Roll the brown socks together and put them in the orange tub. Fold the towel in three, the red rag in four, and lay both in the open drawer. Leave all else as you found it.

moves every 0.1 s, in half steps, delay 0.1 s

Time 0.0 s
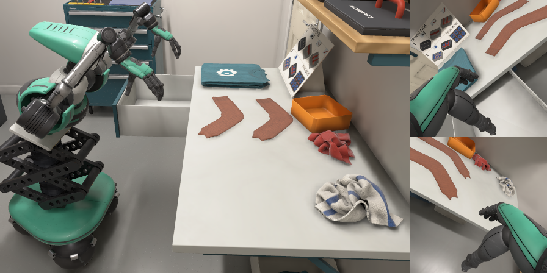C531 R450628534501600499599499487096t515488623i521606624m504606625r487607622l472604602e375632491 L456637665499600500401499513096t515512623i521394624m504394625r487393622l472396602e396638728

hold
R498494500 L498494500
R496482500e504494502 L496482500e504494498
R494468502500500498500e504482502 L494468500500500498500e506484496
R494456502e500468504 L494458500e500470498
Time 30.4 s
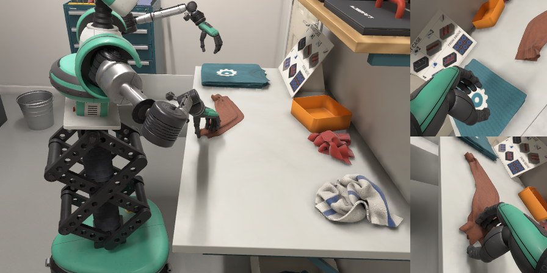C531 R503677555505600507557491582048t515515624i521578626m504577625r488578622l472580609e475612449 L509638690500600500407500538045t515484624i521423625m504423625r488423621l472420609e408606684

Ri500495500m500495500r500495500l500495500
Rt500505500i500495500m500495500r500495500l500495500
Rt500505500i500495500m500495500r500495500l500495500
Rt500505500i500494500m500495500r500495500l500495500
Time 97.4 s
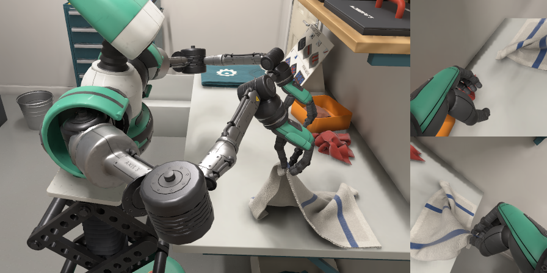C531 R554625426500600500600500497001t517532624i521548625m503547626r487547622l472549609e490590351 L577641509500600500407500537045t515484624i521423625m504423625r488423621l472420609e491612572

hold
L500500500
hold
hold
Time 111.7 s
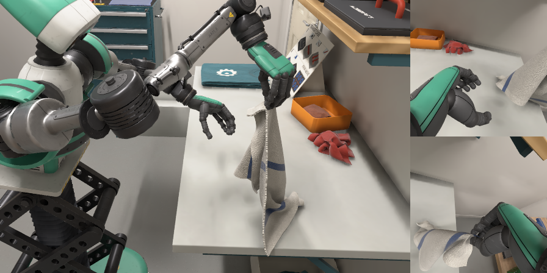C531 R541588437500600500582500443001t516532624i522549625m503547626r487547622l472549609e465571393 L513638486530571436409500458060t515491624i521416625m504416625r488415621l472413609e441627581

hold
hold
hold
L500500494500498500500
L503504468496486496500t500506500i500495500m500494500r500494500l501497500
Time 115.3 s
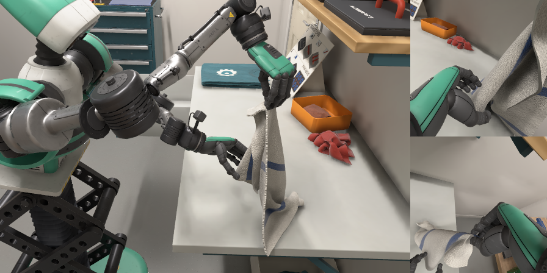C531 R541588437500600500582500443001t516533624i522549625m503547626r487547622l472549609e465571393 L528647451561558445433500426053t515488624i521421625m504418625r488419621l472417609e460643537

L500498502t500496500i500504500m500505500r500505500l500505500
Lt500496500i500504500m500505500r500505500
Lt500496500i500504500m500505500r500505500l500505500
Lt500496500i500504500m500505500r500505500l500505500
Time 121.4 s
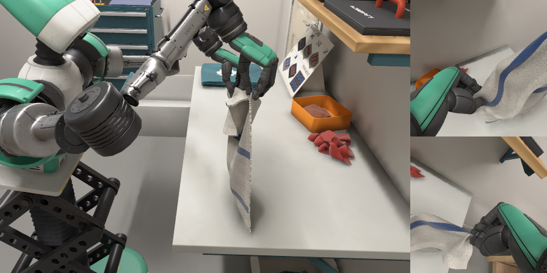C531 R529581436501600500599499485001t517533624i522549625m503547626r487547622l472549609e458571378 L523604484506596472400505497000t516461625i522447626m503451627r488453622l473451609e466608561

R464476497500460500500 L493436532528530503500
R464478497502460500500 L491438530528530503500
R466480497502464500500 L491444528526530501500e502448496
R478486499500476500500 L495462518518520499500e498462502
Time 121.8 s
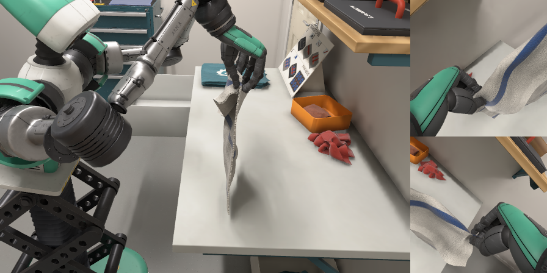C531 R521576436500600500599500513000t517533624i522549625m503547626r487547622l472549609e455573373 L521592491500600492402502520000t516461625i522447626m503451627r488453622l473451609e468597560

hold
hold
hold
R500498500
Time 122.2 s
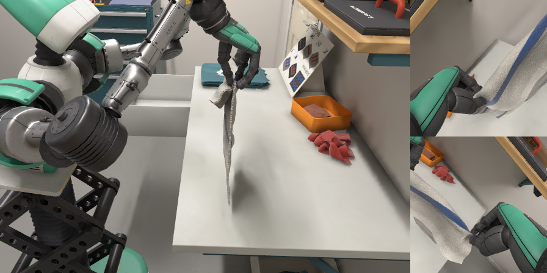C531 R519575435501600500597499524000t518533624i522549625m503547626r487547622l472549609e454574371 L520587494500600500404500529000t516461625i522447626m503451627r488453622l473451609e468592560

hold
hold
hold
hold
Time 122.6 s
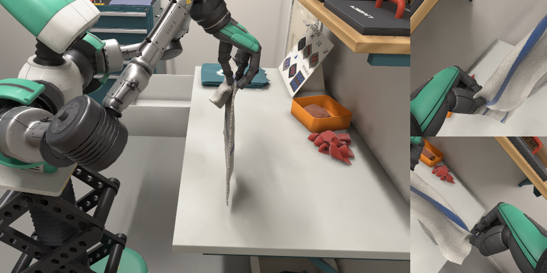C531 R519574435500600500597500523000t518533624i522549625m503547626r487547622l472549609e454573371 L520587494500600500404500529000t516461625i522447626m503451627r488453622l473451609e468592560

hold
hold
hold
hold
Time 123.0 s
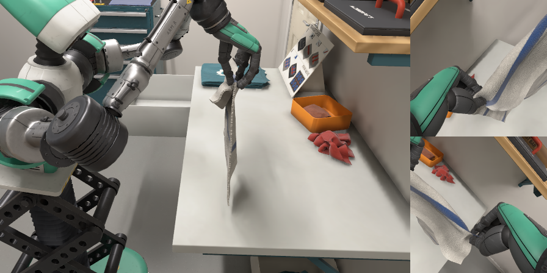C531 R519574435500600500597500523000t518533624i522549625m503547626r487547622l472549609e454573371 L520587494500600500404500528000t516461625i522447626m503451627r488453622l473451609e468592560

hold
hold
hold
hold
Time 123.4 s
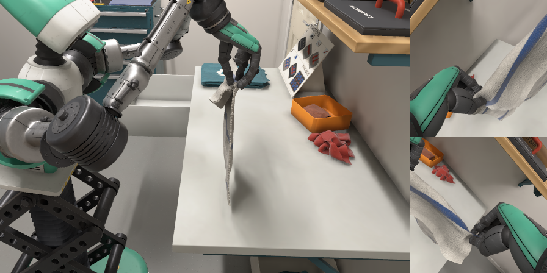C531 R519574435500600500597500523000t518533624i522549625m503547626r487547622l472549609e454573371 L520587494500600500404500528000t516461625i522447626m503451627r488453622l473451609e468592560

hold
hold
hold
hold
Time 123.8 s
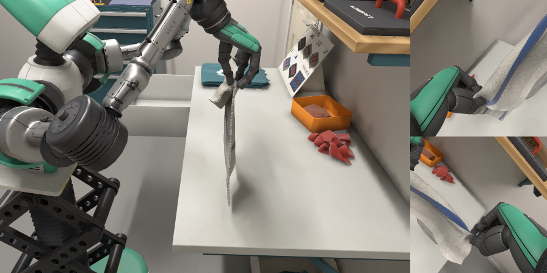C531 R519574435500600500597500523000t518533624i522549625m503547626r487547622l472549609e454573371 L520587494500600500404500528000t516461625i522447626m503451627r488453622l473451609e468592560

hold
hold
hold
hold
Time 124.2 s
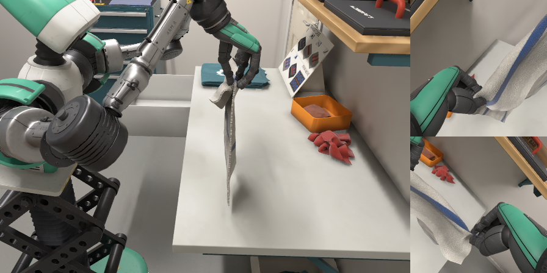C531 R519574435500600500597500523000t518533624i522549625m503547626r487547622l472549609e454573371 L520587494500600500404500528000t516461625i522447626m503451627r488453622l473451609e468592560

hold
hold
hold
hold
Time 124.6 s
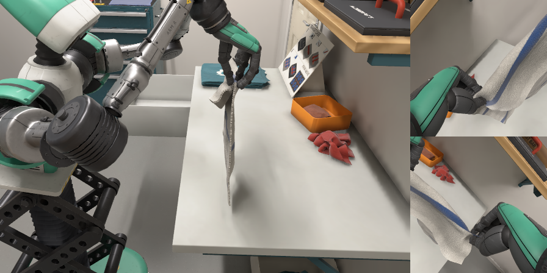C531 R519574435500600500597500523000t518533624i522549625m503547626r487547622l472549609e454573371 L520587494500600500404500528000t516461625i522447626m503451627r488453622l473451609e468592560

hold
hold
R462508503 L464520503e483500530
R430518504 L430544506e469512553
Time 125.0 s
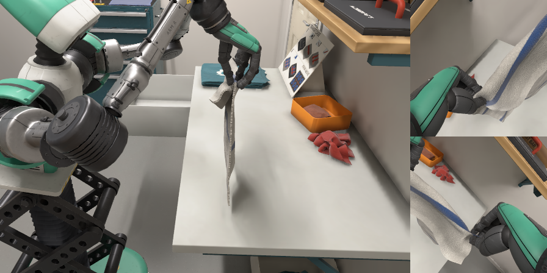C531 R519574435500600500597500523000t518533624i522549625m503547626r487547622l472549609e454573371 L520587494500600500404500528000t516461625i522447626m503451627r488453622l473451609e468592560

R432530504 L432560506e471526547
R464540505 L464564503e479534533
R514554502 L516570502
R556564498 L556574500
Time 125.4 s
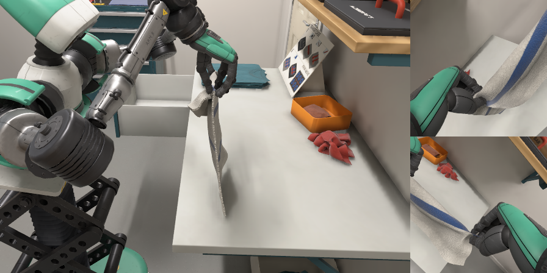C531 R507580436501600500597499523000t518533624i522549625m503547626r487547622l472549609e450577365 L509598495501600500404501528000t516461625i522447626m503451627r488453622l473451609e462597569

R582568498 L582572498
R588570500e520526513 L588570498
R586570500e520524515 L586568500500500498500e511534478
R584570498502500498500e520524517 L580566500500500496500
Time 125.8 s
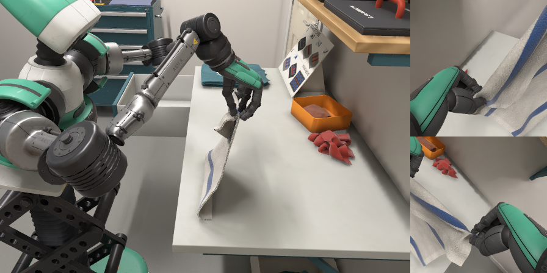C531 R524596436500600500597500523000t518533624i522549625m503547626r487547622l472549609e453582367 L526614494500600500404500528000t516461625i522447626m503451627r488453622l473451609e463603568

R584574498502500496500 L578570498500500494500
R586574498502500494500 L578568498
R584578498502500494500 L576572498498500494500
R582578498502500492500 L574570498498500494500
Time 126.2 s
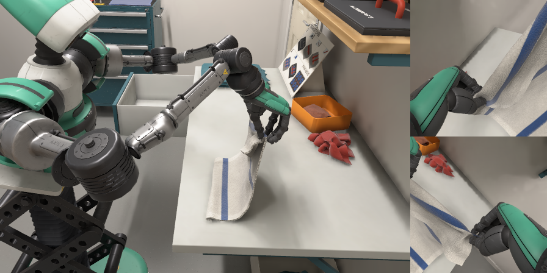C531 R541611436502600501597498524000t518533624i522549625m503547626r487547622l472549609e458588371 L541629494502600500404502528000t516461625i522447626m503451627r488453622l473451609e465609563

R576582498502500492500 L568570500498500492500
R570586498502500492500 L562570500500500492500
R564590498502502492500e517534526 L556570498498500492500
R560594498502502492500e517534528 L550570499498500492500
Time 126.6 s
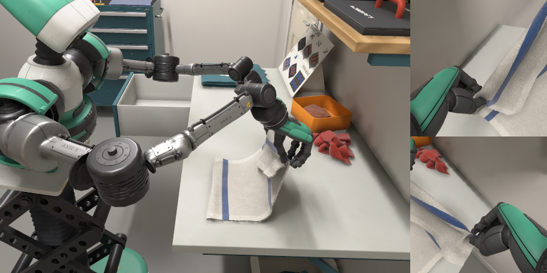C531 R557628435506600502597494524000t518533624i522549625m503547626r487547622l472549609e463596377 L555643494506600498404506529000t516461625i522447626m503451627r488453622l473451609e467615557

R558596498502500492500e515538530 L546570499498500492500
R554594498502500492500 L544566499498500492500
R544588499502500494500 L536560499498500494500
R532582499502500494500 L528552499500500494500
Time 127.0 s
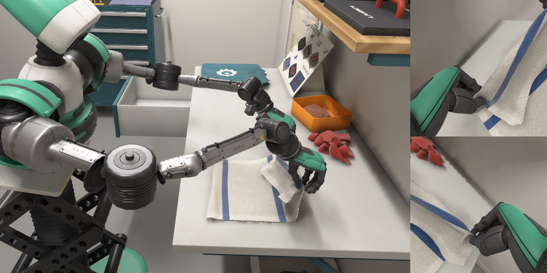C531 R567646435510600502597490523000t518533624i522550625m503547626r487547622l472549609e466603383 L564656493509599497405510529000t516461625i522447626m503451627r488453622l473451609e468620552

R522576499 L518546499
R514572500500500496500 L510540500500500496500
R510570500 L508538500
R508564500500500496500 L506536500
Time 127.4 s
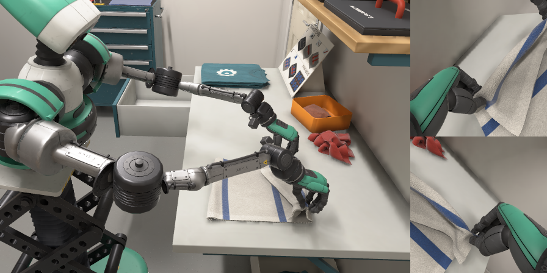C531 R573664435512599503596487524000t518533624i522550625m503547626r487547622l472549609e468611389 L569667493512599496405513529000t516461625i522447626m503451627r488453622l473451609e468623548

R506540500 L504522500500500498500
R502514500
hold
hold
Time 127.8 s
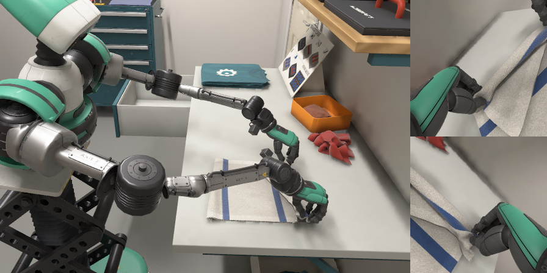C531 R574671435513599503596486524000t518533624i522550625m503547626r487547622l472549609e468615392 L570671493513599496405514528000t516461625i522447626m503451627r488453622l473451609e468625546

R498500500
hold
R502482500 L502488500
R504450500e504474494 L506466500e506480502
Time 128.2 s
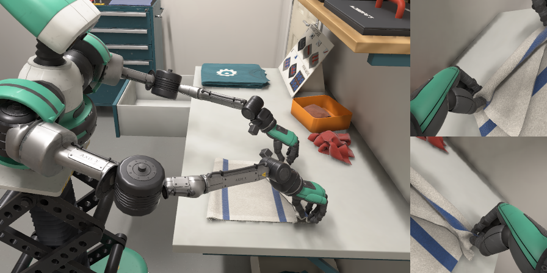C531 R574671435514599503596486524000t518533624i522550625m503547626r487547622l472549609e468615392 L570671493513599496405514528000t516461625i522447626m503451627r488453622l473451609e468625547

R506424500e506462492 L510448500
R506416500e506462496 L510442500
R506418500e504466498 L510444498
R506418500e504464498 L510444500
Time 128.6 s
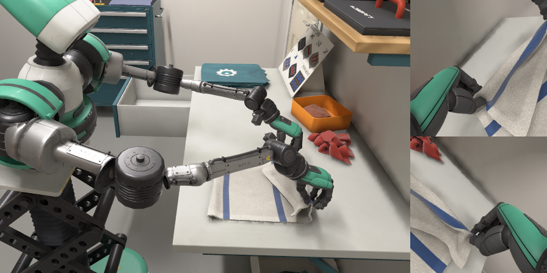C531 R575659435514599503596486523000t518533624i522550625m503547626r487547622l472549609e468609391 L571663493513599496405514528000t516461625i522447626m503451627r488453622l473451609e470621546

R502420500 L510446502
R500418502 L508446502
R500416500 L506444500
R500418500 L504444498
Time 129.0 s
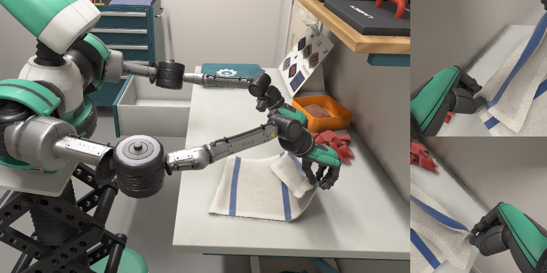C531 R576642435514599503596486523000t518533624i522550625m503547626r487547622l472549609e469602390 L573652493513599496405514528000t516461625i522447626m503451627r488453622l473451609e471616545

R498418500 L502444498
R498418502 L504444500
R498436500 L502456502
R500466500 L502476500
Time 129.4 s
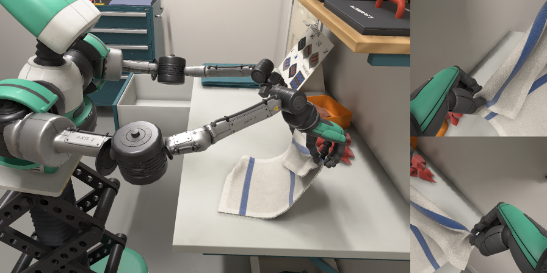C531 R576625435514599503596486523000t518533624i522550625m503547626r487547622l472549609e470596392 L574641493513599496405514529000t516461625i522447626m503451627r488453622l473451609e473611544

L500496500
R500500500
hold
hold
